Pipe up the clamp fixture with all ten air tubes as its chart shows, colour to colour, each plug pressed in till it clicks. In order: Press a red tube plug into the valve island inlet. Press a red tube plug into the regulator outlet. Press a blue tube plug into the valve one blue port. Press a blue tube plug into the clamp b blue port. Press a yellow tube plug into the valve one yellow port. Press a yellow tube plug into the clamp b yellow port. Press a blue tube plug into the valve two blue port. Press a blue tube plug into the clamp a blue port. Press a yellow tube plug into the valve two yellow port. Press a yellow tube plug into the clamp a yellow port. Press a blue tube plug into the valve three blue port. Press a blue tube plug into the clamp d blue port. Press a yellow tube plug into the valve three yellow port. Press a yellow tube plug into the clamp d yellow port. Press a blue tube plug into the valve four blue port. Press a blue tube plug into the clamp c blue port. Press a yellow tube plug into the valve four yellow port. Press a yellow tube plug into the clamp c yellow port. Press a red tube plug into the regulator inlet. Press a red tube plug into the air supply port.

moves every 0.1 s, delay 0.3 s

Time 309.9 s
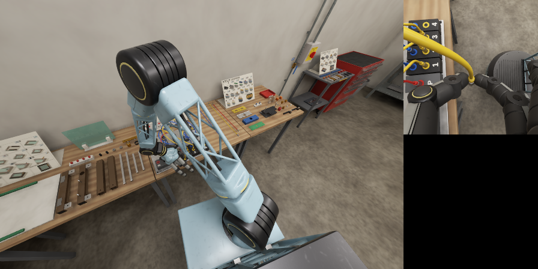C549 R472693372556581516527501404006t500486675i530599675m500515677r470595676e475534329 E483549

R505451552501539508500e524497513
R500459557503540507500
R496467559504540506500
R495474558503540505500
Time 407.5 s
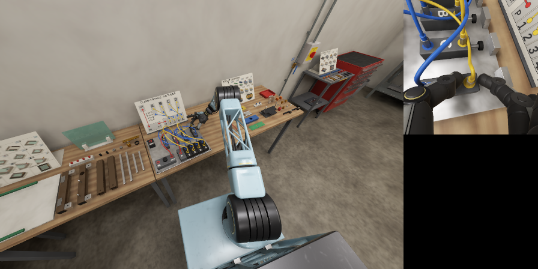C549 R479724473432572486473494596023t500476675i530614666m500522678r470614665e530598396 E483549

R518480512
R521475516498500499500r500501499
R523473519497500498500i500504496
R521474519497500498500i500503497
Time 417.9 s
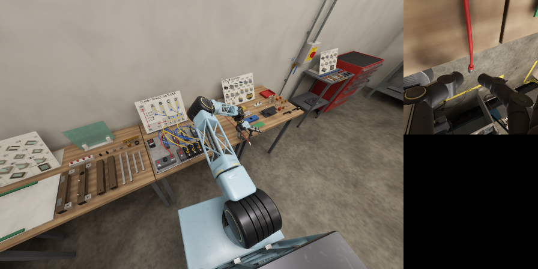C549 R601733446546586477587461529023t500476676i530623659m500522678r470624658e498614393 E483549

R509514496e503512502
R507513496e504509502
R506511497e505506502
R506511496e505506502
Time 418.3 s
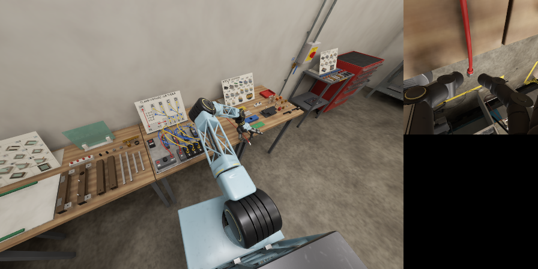C549 R604738445546586477587461529023t500476676i530623659m500522678r470624658e499617394 E483549

R505508498
R503505499
hold
hold
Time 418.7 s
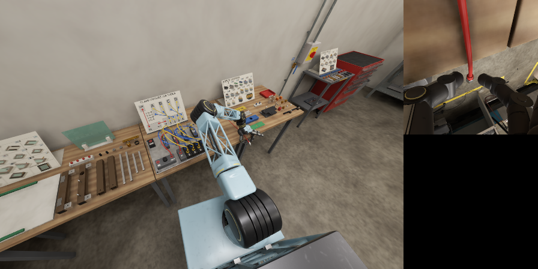C549 R606743444546586477587461529023t500476676i530623659m500522678r470624658e501621394 E483549

hold
Rt500503500i500502498m500497500
Rt500504500m500496500
Rt500504500m500496500
Rt500504500m500495500
Rt500504500m500496500
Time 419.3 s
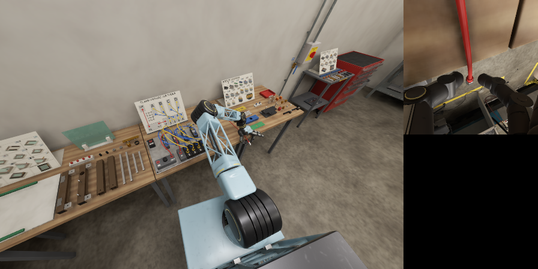C549 R607744444546586478587461529023t500476676i530623659m500522678r470624658e502621395 E483549

Rt500504500m500495500
Rt500504500m500495500
Rt500503499i500502498m500494498r500501499
Rt500512495i500499500m500481491r500498502
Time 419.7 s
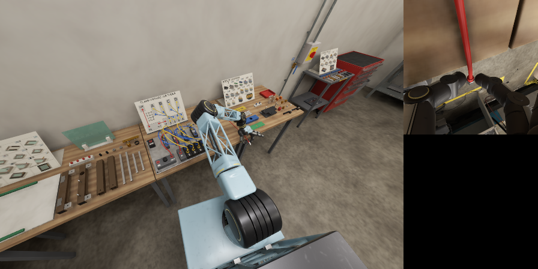C549 R607744444546586478587461529013t500481676i530622659m500516678r470624658e502621395 E483549

Rt500520490i500496504m500469482r500494505
Rt500523488i500493505m500466480r500491507
Rt500523489i500493505m500466481r500491507
Ri500492506r500494505
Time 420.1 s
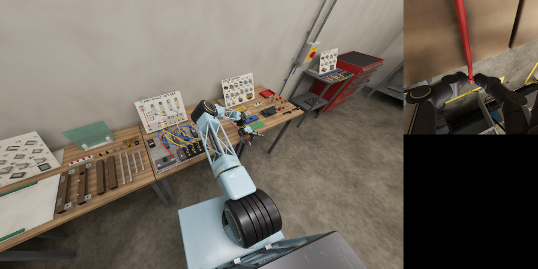C549 R607744444546586478587461529008t500483676i530621661m500514678r470623659e502621395 E483549

Ri500492505r500497502
Ri500492505
R500497499500499501500i500496502r500498501
R501492498501498502500i500495503r500497502
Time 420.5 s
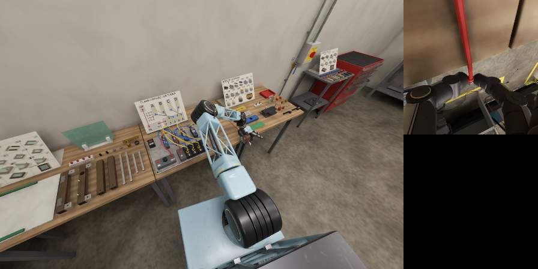C549 R607744444546586478587461529006t500484675i530612667m500513677r470610669e502621395 E483549

R503484496502496505500i500495503r500497502
R504475494502494508500i500495503r500496502
R506465493502492511500r500499501e521445497
R506461492503491513500r500499500e521447495
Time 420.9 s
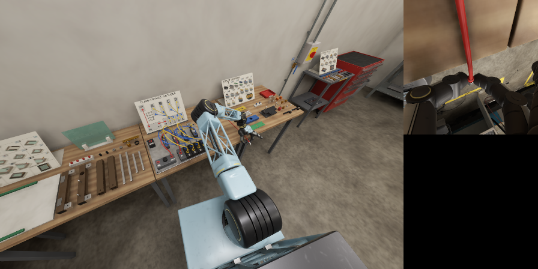C549 R607742443545587478588462530006t500484675i530605672m500513677r470607670e502619395 E483549

R506459492503491514500r500499501e524448493
R506457491503492514500r500502499e532444490
R507455492503492514500e538441486
R508453491503491514500e540443482
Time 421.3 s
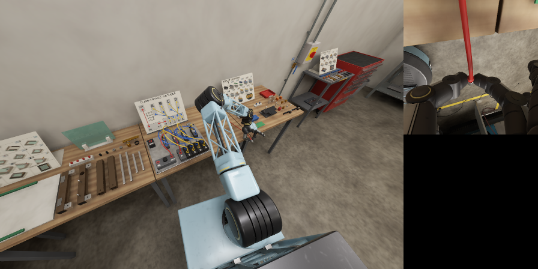C549 R608730441534593486588473539006t500484675i530600675m500513677r470606672e509598393 E483549

R507448492504491514500e539444478
R506443492504491514500e538445474
R506438492505491513500e535446470
R506435493507491512500e530449465
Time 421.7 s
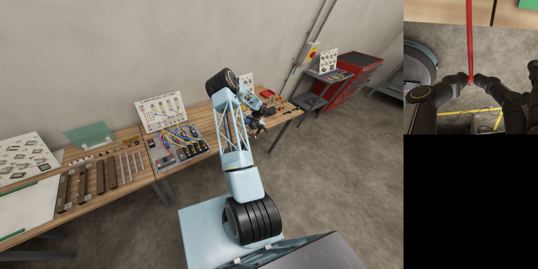C549 R610711437516598494586489549006t500484675i530600675m500513677r470606672e523574388 E483549

R504433494508490511500e526452462
R503433494508490510500e523455461
R501437493508489509500e521460463
R498445492508487509500e519467465
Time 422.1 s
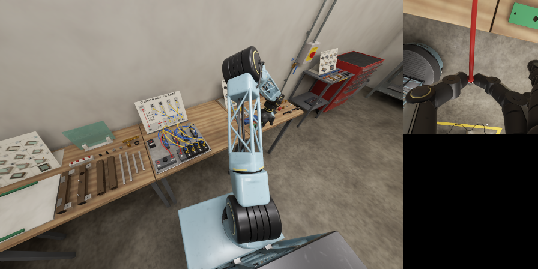C549 R612686434499600504580498560006t500484675i530600675m500513677r470606672e536551375 E483549

R491456490507484509500
R486467488506481509500
R480479486505478509500
R474489485504475509500
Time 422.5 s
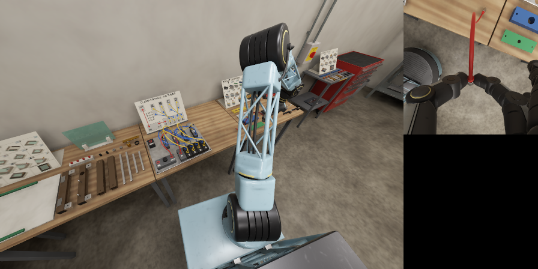C549 R612661431485598515568499573006t500484675i530600675m500513677r470606672e545534359 E483549

R469497484503473509500
R466502482501471509500
R465504482500470510500
R465505482500470510500e504506507
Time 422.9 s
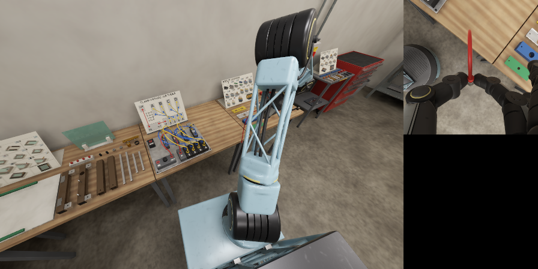C549 R604650426469594516542499591006t500484675i530600675m500513677r470606672e550527349 E483549

R465505482499470510500e501507510
R464505482498470509500
R464504483497470509500
R463505483495470509500
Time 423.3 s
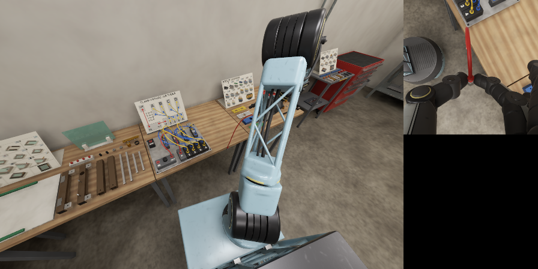C549 R589651418453588501501499600006t500484675i530600675m500513677r470606672e553527348 E483549

R462506483495470508500
R460506483495470506500
R456505482495469505500
R452506481495469503500e473504508
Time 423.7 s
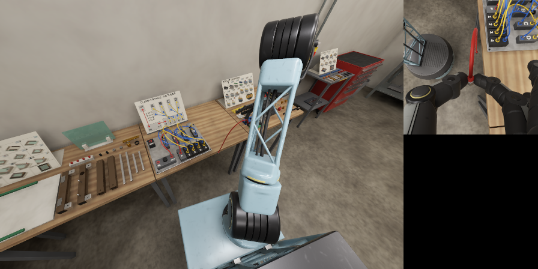C549 R574653410447582477459499591006t500484675i530600675m500513677r470606672e552529352 E483549

R449507480496469502500e467502504
R445507478497469501500
R443507477498469500500
R442507477499469500500
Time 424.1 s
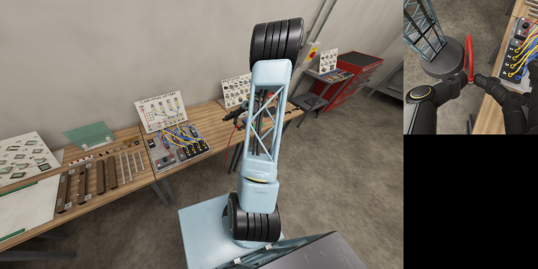C549 R556655402458576451424499565006t500484675i530600675m500513677r470606672e544531355 E483549

R456505483499477500500
R480502491
R498500498500498500500
hold
